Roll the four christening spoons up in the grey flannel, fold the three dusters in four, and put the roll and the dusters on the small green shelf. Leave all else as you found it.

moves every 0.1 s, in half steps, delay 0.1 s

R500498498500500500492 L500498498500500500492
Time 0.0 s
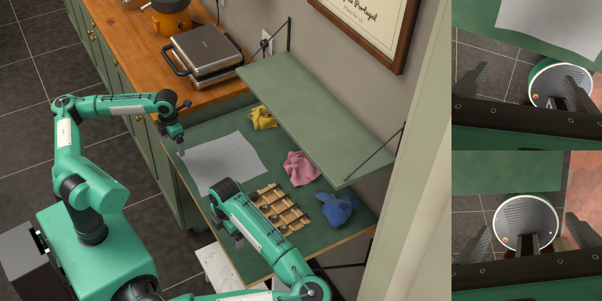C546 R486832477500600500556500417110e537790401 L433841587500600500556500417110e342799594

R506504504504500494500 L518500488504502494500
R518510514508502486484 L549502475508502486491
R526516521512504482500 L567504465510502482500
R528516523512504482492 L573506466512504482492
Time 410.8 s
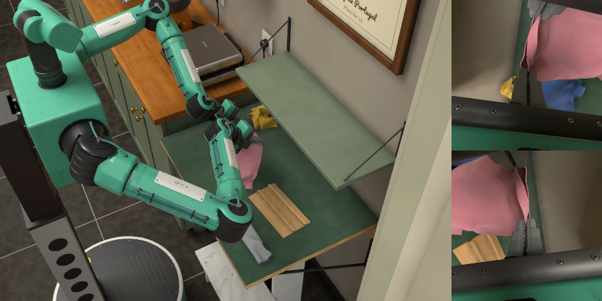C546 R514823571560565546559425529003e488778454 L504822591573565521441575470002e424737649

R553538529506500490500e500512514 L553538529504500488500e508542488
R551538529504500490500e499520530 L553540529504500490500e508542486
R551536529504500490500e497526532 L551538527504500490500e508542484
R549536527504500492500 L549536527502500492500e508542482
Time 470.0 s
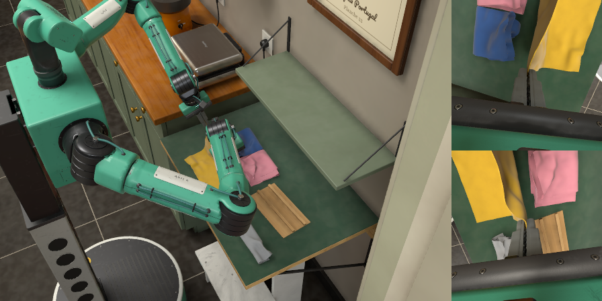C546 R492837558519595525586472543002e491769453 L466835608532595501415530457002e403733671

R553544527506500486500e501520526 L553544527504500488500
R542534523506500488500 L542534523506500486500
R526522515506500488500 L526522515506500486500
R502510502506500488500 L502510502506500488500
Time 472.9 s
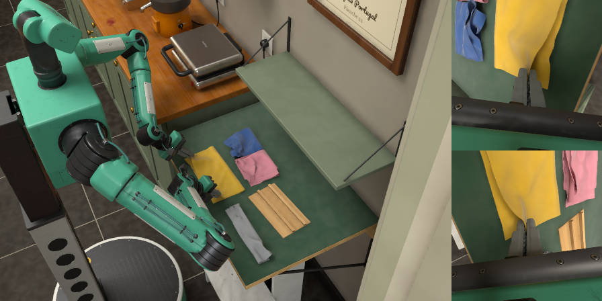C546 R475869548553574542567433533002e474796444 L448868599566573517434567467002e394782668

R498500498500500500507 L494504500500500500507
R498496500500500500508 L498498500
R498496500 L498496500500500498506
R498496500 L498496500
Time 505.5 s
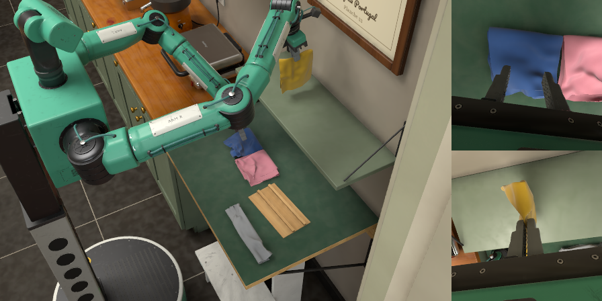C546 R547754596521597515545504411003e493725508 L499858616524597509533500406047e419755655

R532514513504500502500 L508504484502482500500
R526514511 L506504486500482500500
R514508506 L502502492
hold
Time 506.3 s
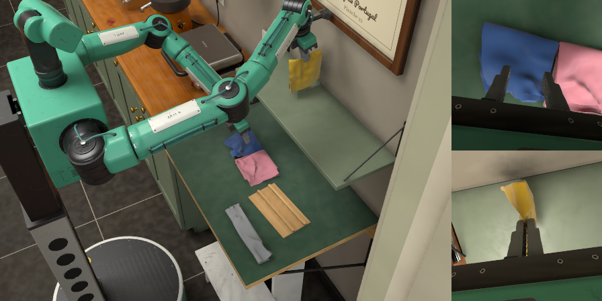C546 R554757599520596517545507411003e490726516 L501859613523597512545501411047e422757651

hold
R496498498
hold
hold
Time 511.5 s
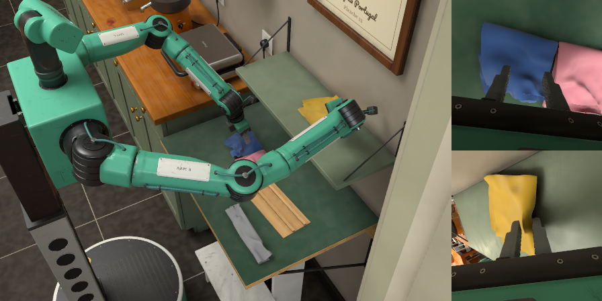C546 R573789559494572569533567434017e496760473 L501859613523597512545501411047e422757651

R502496488
R504496484
R504494480
R506494478
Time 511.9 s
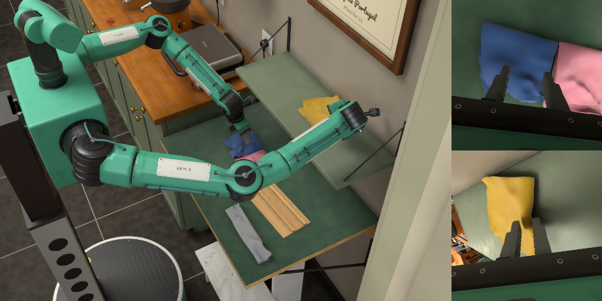C546 R574788556494572569533567434017e496760473 L501859613523597512545501411047e422757651

R506494480
R502490484498500500503
R496480490490500496500
R490470494480498492500
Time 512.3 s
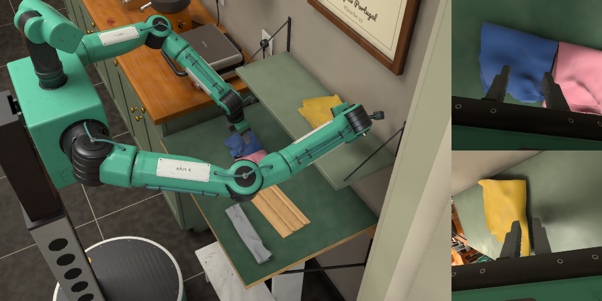C546 R576787552494572569533567433020e497759472 L501859613523597512545501411047e422757651

R480452496474498489500e508452504
R476440495472498489503
R472444495470498489500
R466452499468498491500
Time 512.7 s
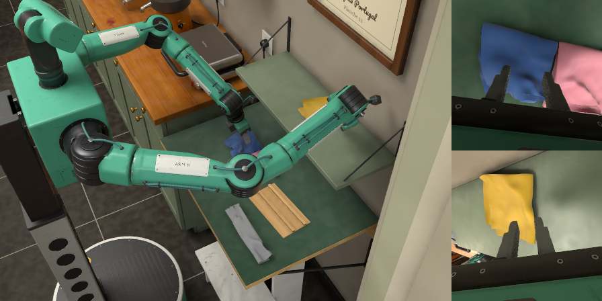C546 R574778551499583556538552423023e497750470 L501859613523597512545501411047e422757651

R458458511470498491500
R450460521470498491504
R439462531470498491500
R429462538470498491503
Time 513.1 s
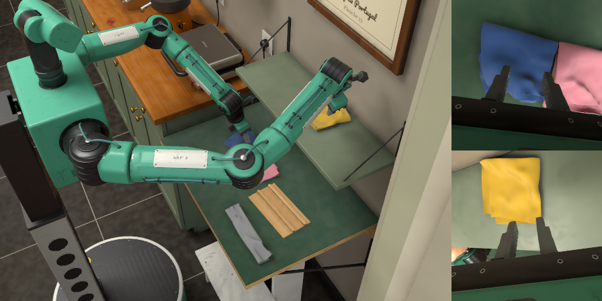C546 R565769552504594535542530414027e498742471 L501859613523597512545501411047e422757651

R421468544470498493500e501460544
R421472546472498493500
R449482529482498496500
R482494508
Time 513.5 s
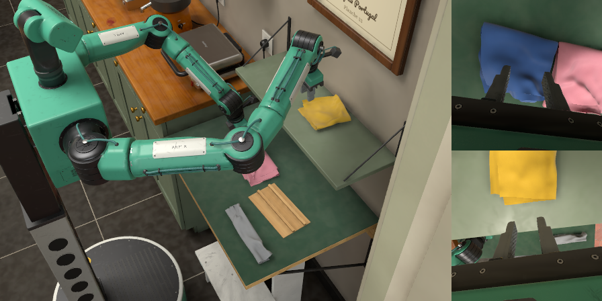C546 R550762562510599514544508411030e498734478 L501859613523597512545501411047e422757651

hold
hold
hold
hold
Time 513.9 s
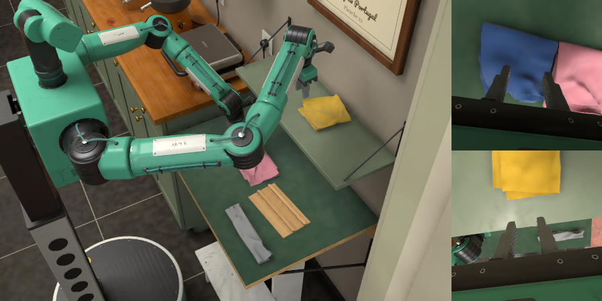C546 R548762563510599511545505411030e498733479 L501859613523597512545501411047e422757651

R503520536502500496500
R511542568504500492500
R512552580504500492500
R512548572506502492500
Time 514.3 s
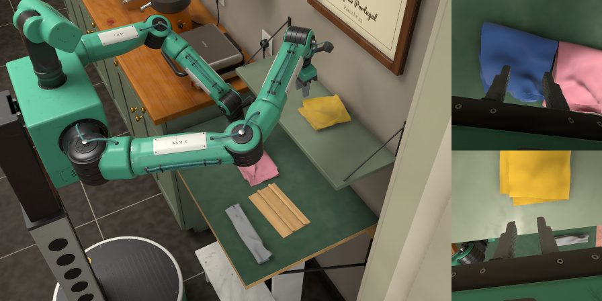C546 R549767570512598512545506411030e498735485 L501859613523597512545501411047e422757651

R511544560506500492500
R507540548506500492500
R507536538506500492500
R505532528504500494500
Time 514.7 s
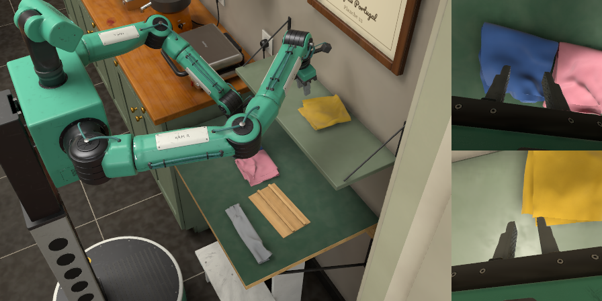C546 R553777584517597516545507411030e497740495 L501859613523597512545501411047e422757651

R506530520
R506526518
R504524514
R502524512
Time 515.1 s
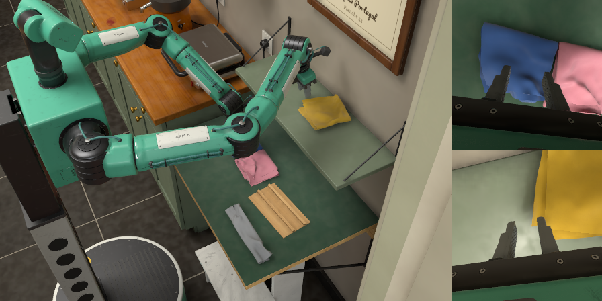C546 R555784589520597517545507411030e496744500 L501859613523597512545501411047e422757651

R500520508
R500514504e496504514
R498510500e498502510
R498510500e496504506
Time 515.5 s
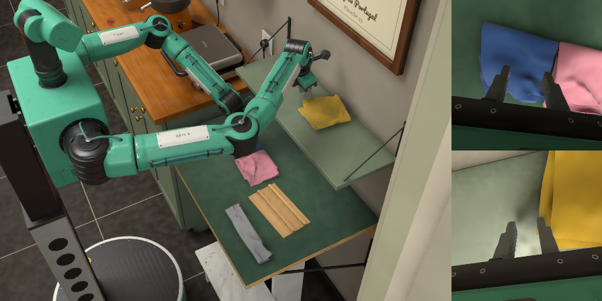C546 R555789591520596517545507411030e496746503 L501859613523597512545501411047e422757651

R496510498
R496506498
R498504500
R498502500
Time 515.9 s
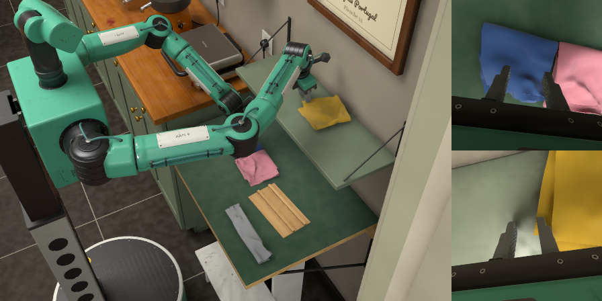C546 R555791591520596517545507411030e496746502 L501859613523597512545501411047e422757651

hold
hold
R496500498
R494500496
R490500494
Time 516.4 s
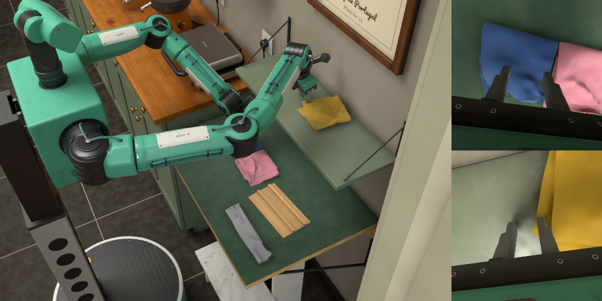C546 R555792591520596517545507411030e496746502 L501859613523597512545501411047e422757651

R486500492
R486500492
R486500492
R486500492
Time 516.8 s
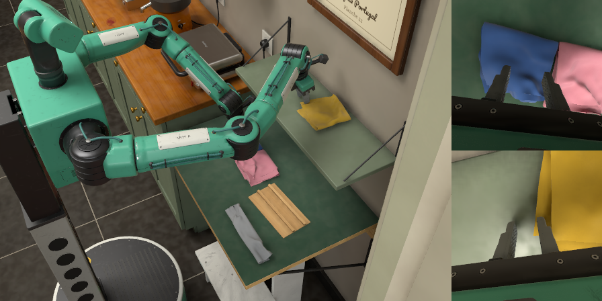C546 R554792590520596518545507411030e496747500 L501859613523597512545501411047e422757651

R486500490
R486500490
R484500492
R484500492
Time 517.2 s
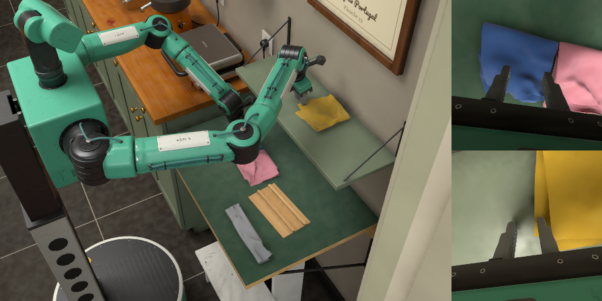C546 R551792588520596518545507411030e497747496 L501859613523597512545501411047e422757651

R486498492
R490494494
R492488496
R494482498
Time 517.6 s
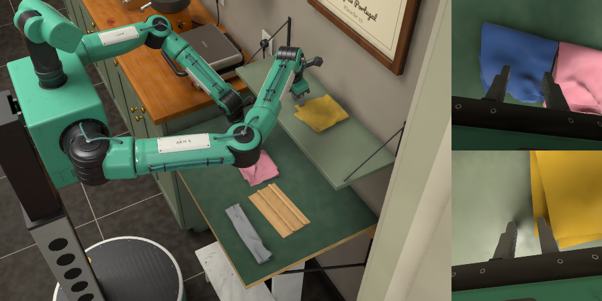C546 R549791586520596517545507411030e497748494 L501859613523597512545501411047e422757651

R496478498
R492470490498498500500
R488460480496494500500
R483450468496490500500
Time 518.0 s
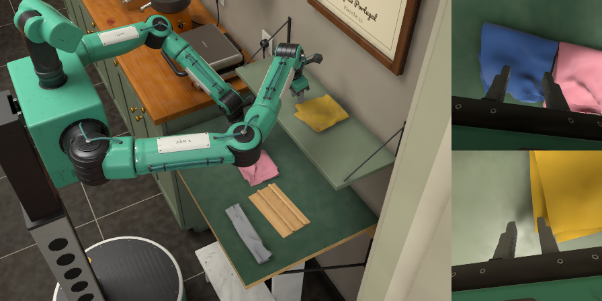C546 R548787585520597517545507411030e497746493 L501859613523597512545501411047e422757651

R479442460494488500500e503470470 Le502508496
R477438455494488500500
R477436455494488502500
R475438455492486502500
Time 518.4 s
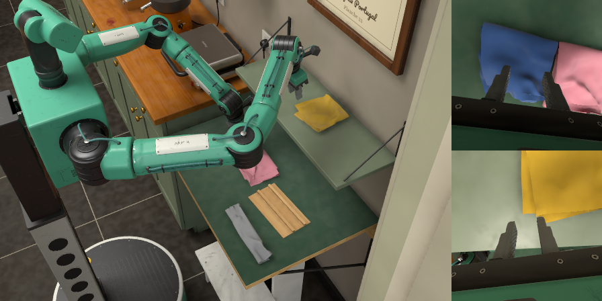C546 R544775577519597515553503415030e498740485 L501859613523597512545501411047e422757651

R477444459492488502500
R485464476496492500500
R494488492
hold
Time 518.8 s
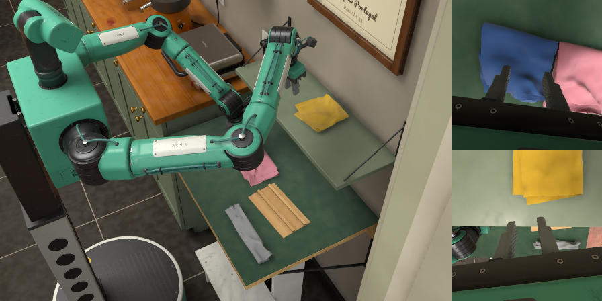C546 R540764569517598513560500420030e498735479 L501859613523597512545501411047e422757651

hold
hold
hold
hold
R496498498
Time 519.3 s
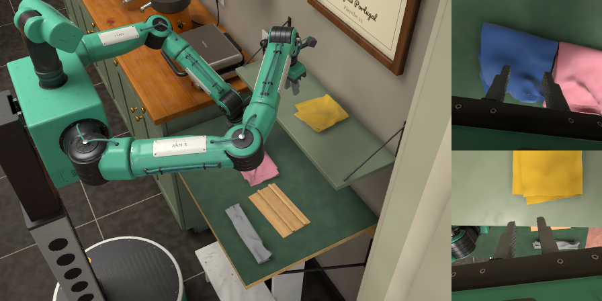C546 R540764569517598512560500420030e498735479 L501859613523597512545501411047e422757651

hold
hold
hold
R500500502500514498503
R502500504500526496504
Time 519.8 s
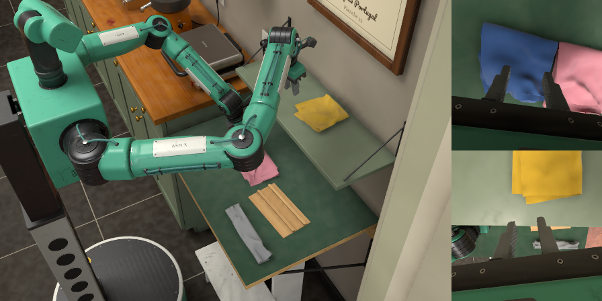C546 R540765569517598512560500420030e498735479 L501859613523597512545501411047e422757651

R504502504500530494500
R504506504500530492503e500496514
R504510504498532492500
R504508504500530492500
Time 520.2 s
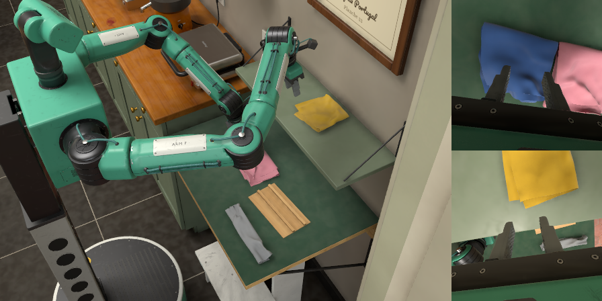C546 R542766570523597508541498409037e498734481 L501859613523597512545501411047e422757651

R504510504500530492500
R506514504500530494504
R506516506500532494500
R506518506498530494500
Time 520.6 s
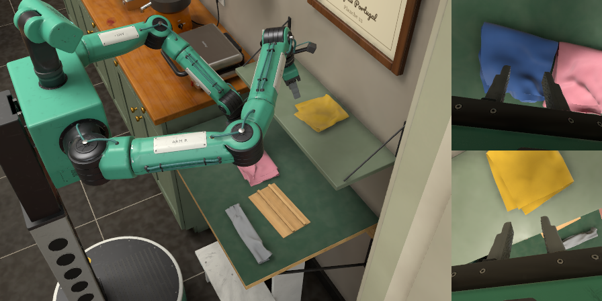C546 R544769571529596502519496402041e498735484 L501859613523597512545501411047e422757651

R506518506498530494500
R508518506500530492505e497500526
R506518506500530492500e497502528
R506518504500530492500
